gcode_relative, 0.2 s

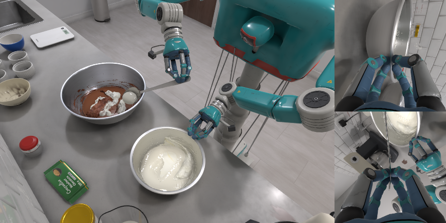R 498 -44 1184, 39 69 -61, -90 42 -11, 0, tips 0 -7 122, 6 0 122, 0 6 122, -7 0 122. L 513 55 995, 93 1 -37, 25 71 66, 7, tips 0 13 122, 7 0 123, 0 -7 123, -13 0 121. Camera 900 286 1614, -48 -45 -75, -72 69 4

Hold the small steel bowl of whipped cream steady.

T1 G91 G1 X-11.2 Y-42.3 Z4.2 A-0.7 B2.9 C2.6 S0.1
T1 M100 (ring) -1.0 0.0 1.0
T2 G91 G1 X0.0 Y0.0 Z0.0 A0.0 B0.0 C0.0 S0.0
